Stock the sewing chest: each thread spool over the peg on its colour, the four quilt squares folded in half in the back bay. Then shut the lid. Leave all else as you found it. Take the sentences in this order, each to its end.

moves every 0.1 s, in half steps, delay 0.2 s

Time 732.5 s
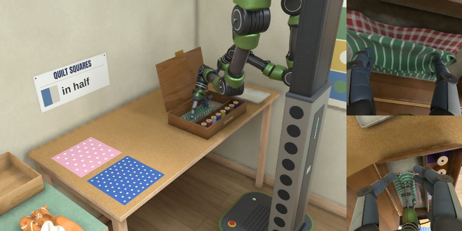C528 R566702725493600505567508426037t500473645i512527647m488526647e652670664 L529733692499600505441504419126t500575646i512426646m488426647e563663621

L518500483
L519500482
L519498482
L518498483
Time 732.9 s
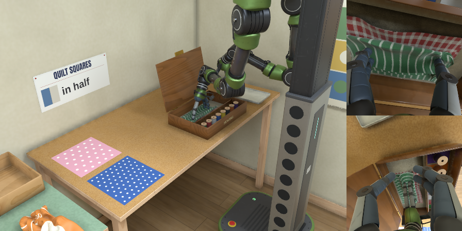C528 R566702725493600505567508426037t500473645i512527647m488526647e652670664 L531733690499600505441504419126t500575646i512426646m488426647e564664619

L518500483
L518500483
L515498486
L512498487
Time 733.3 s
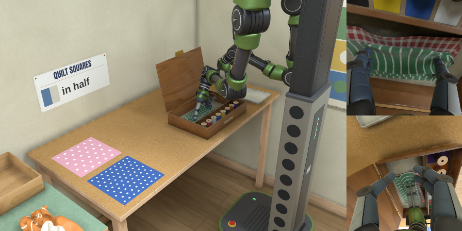C528 R566702725493600505567508426037t500473645i512527647m488526647e652670664 L534733687499600505441504419126t500575646i512426646m488426647e565665615

hold
L505500494
hold
hold
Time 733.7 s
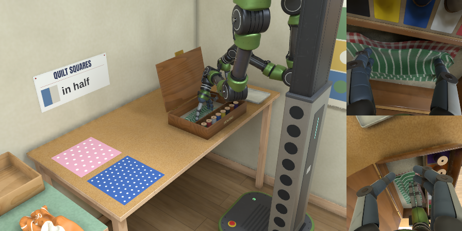C528 R566702725493600505567508426037t500473645i512527647m488526647e652670664 L536733686499600505441504419126t500575646i512426646m488426647e566666613

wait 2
L497496500501502499500
L495492503503504497500
L490492505505506497500
L490492505505508497500
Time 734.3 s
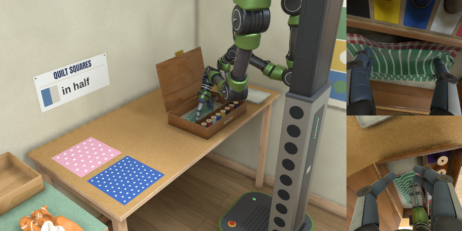C528 R566702725493600505567508426037t500473645i512527647m488526647e652670664 L536733686500600505441504420126t500575646i512426646m488426647e566666613

L492500503505506497500
L493506505
L497510503
L499512501
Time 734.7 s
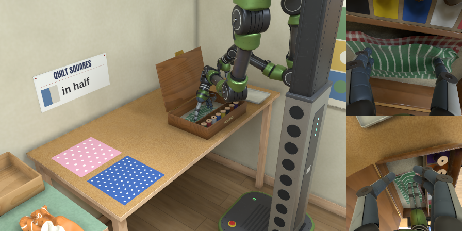C528 R566702725493600505567508426037t500473645i512527647m488526647e652670664 L534732687502600508438507422126t500575646i512426646m488426647e566666613

L497508503
L495504503
L492502506
L488502508
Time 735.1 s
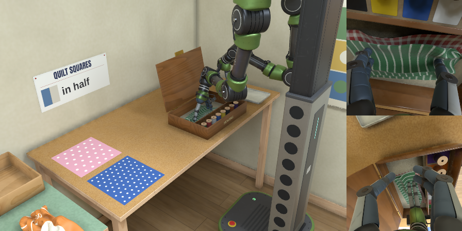C528 R566702725493600505567508426037t500473645i512527647m488526647e652670664 L534734687502600508438508422126t500576645i512426646m488426647e565666613

L485502511
L485502511
L486502509t500498500
L490502508
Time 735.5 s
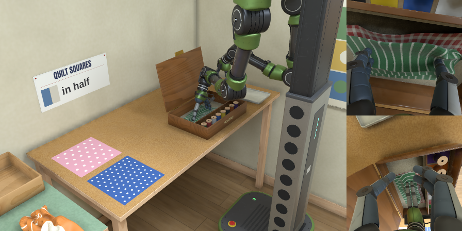C528 R566702725493600505567508426037t500473645i512527647m488526647e652670664 L532734689502600508438507422126t500576645i512426646m488426647e564665615

L493502505t500498501
L496500502t500498501
L499494499
L500490497
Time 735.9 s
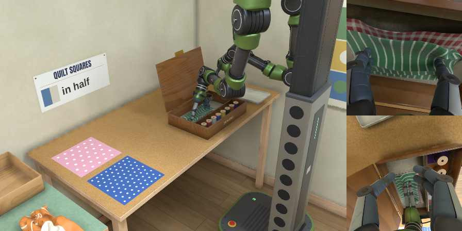C528 R566702725493600505567508426037t500473645i512527647m488526647e652670664 L530734690502600508438507422126t500576645i512426646m488426647e564664617

L500480497t500498501
L500474497
L500468497t500501500
L501466499
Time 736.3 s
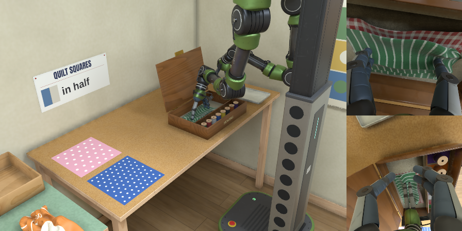C528 R566702725493600505567508426037t500473645i512527647m488526647e652670664 L530732690502600509438508422126t500574646i512426646m488426647e563664617

L501470499
L501476499
hold
L500492497
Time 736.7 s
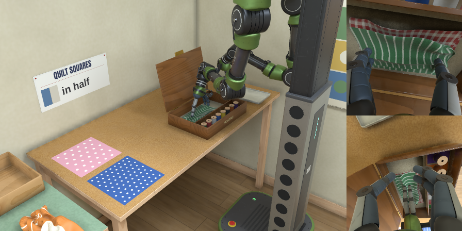C528 R566702725493600505567508426037t500473645i512527647m488526647e652670664 L530727690502600509438508422126t500575646i512426646m488426647e564664616

hold
hold
hold
R496500496t500498500i500501500m500501500 L498488493499506501500t500496500i500505500m500504500
R491500492500498500500 L492476488499510501500t500488500i500513500m500512500
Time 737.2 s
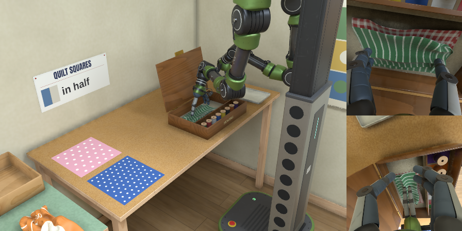C528 R566702725493600505567508426037t500473645i512527647m488526647e652670664 L530726690502600509438508422126t500575646i512426646m488426647e564664616

R484498488499496499500 L486458479499518504500i500512500m500512500
R479498484499494499500m500501500 L482446475500524506500t500489500i500512500m500511500
R476498481500494497500 L477444471499528507500t500489500i500512500m500511500
R475500480500494497500 L476450470499530507500t500489500i500512500m500511500
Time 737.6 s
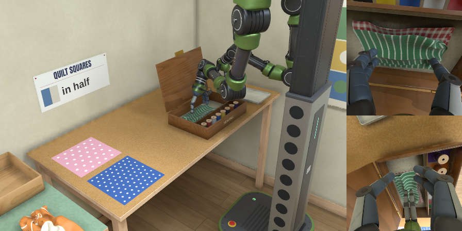C528 R564702724494600505568508427039t500471645i512527647m488527647e652670665 L528722689501600508433507426109t500564646i512438647m488438647e564665615

R473500479 L476460473497532506500t500490500i500512500m500511500
R473500479499496499500 L477470471499534504500t500490500i500512500m500511500
R473500479499496499500 L476476473497534503500t500489500i500512500m500511500
R476500479499496499500 L477478471497534503500t500489500i500512500m500511500
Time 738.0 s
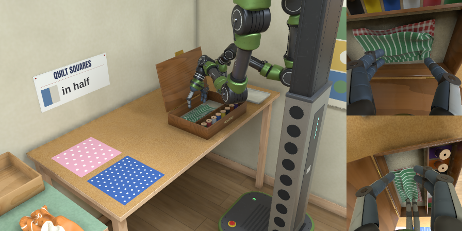C528 R559702721495600504570507429040t500471645i512528647m488528647e649670667 L524714684499600507420504441079t500550646i512454647m488453647e565667609

R476500479499496499500 L477480474497534503500t500489500i500512500m500512500
R476500479 L477482474499536504500t500489500i500511500m500512500
R476500479499496499500 L477484474497536503500t500489500i500505500m500505500
R476502479 L477486474497536503500t500494500i500504500m500506500
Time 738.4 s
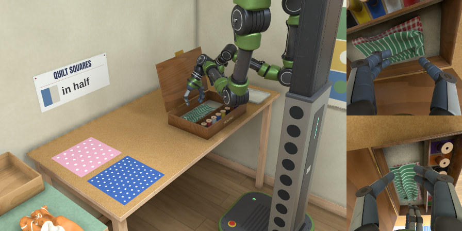C528 R556703718496600504571505430040t500471645i512528647m488528647e647670668 L521711680499600506411502455055t500538646i512467647m488464647e566668605

R475502477499496499500 L479486476497534503500t500497499i500503499m500503499
R476502479499496499500 L479488476497534503500t500489497i500510498m500511498
R476502479 L480490477497534503500t500499500i500501500m500502500
R476502479499496499500 L480492477497534503500
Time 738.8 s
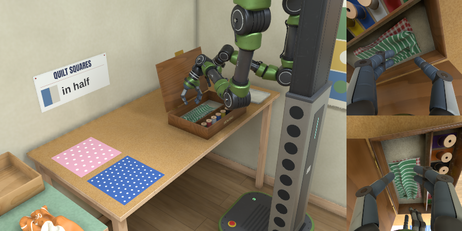C528 R552703715497600503573504432040t500471645i512528647m488528647e644670669 L517709676499600505404500473041t500530646i512472646m488471646e566669600

R476502479 L479492478500534503500t500504501
R476502479 L479494478500536503500
R476502479499498499500 L481496480499536501500
R476502479 L481494480499536501500
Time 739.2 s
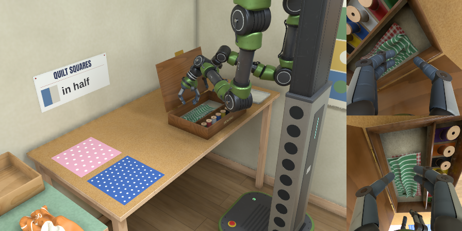C528 R547704711497600502574503433040t500471645i512528647m488528647e641670671 L513708673499600504400499495039t500529646i512473646m488473647e568670595

R476502479 L482496481499534501500
R475502480 L482496481500534500500
R476502479499498499500 L481496483500534500500
R476502479 L481496483500534500500
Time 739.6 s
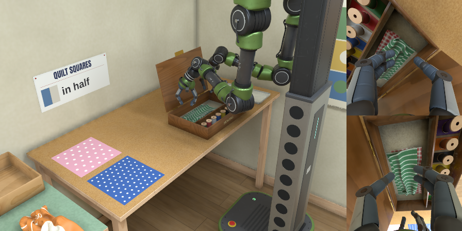C528 R544704708498600501575502433040t500471645i512528647m488528647e638670671 L510707670499600503401498512039t500529646i512473646m488473647e569670592

R476502479 L482496484497534500500
R476502479499498499500 L482496484497536500500
R476504479 L482496484500536500500
R478504480499498499500 L482496484500536500500
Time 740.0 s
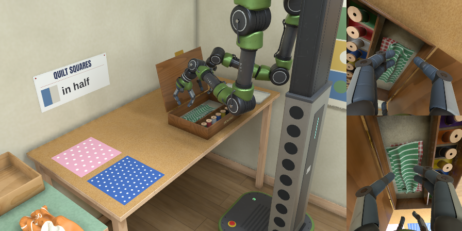C528 R539705705499600501575501434040t500471645i512528647m488528647e635670672 L507707668500600503405499531039t500529646i512473646m488473647e570670590

R476504479 L484498485500534500500
R478502480 L485498487500534500500
R481502483500498500500 L487500488500530500500
R485502487 L490498491500524500500
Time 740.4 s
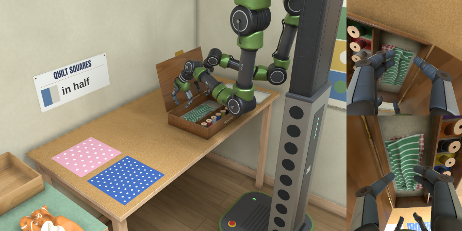C528 R535705702500600500576500435040t500471645i512528647m488528647e632669672 L504706665501600502413500549039t500529646i512473646m488473647e570670589

hold
R497500495
hold
hold
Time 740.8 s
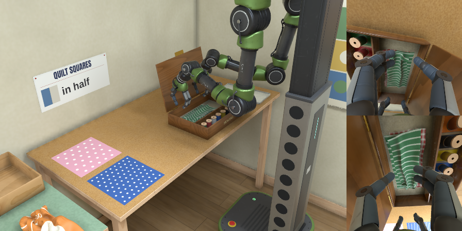C528 R533706700500600500576500435040t500471645i512528647m488528647e629669672 L502706664501600502420500559039t500529646i512473646m488473647e570670588

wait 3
R503498500 L503500500
hold
hold
R503500500 B500502500
B500507500
B500513500
